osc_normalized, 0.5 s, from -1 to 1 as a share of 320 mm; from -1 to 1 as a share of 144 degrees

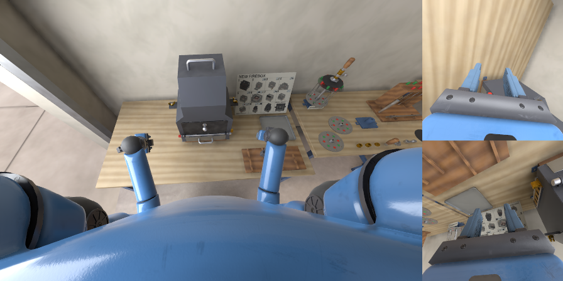R 472 -320 223, 50 -14 -85, 27 96 0, 49. L 472 319 222, 51 13 -85, 85 5 52, 50. Base. Camera 92 -4 905, 48 -3 -88, -6 -100 0

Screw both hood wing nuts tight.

[-0.006, 0.001, -0.004, 0.000, -0.003, 0.000, -0.05, -0.009, 0.003, -0.001, 0.000, -0.002, 0.000, -0.07, 0.000, 0.000, 0.000]
